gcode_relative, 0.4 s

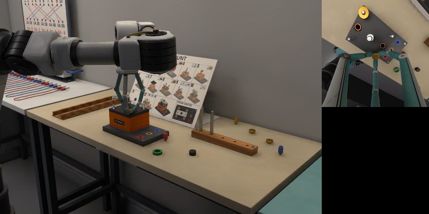R 354 -389 110, 0 0 -100, -35 -94 0, 17, tips 0 -14 199, 15 8 200, -12 7 199. Base. Camera -829 -868 532, 91 27 -31, 28 -96 -1

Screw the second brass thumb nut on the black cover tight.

G91 G1 X0.1 Y0.2 Z-0.2 A0.2 B0.1 C-46.4 S2.4
